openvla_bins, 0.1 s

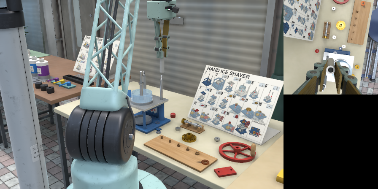R 97 -200 1443, 3 94 34, -69 26 -68, 21. Base. Camera 686, -3 -94 -35

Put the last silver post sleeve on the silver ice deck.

127 127 133 128 128 128 0 128 128 128
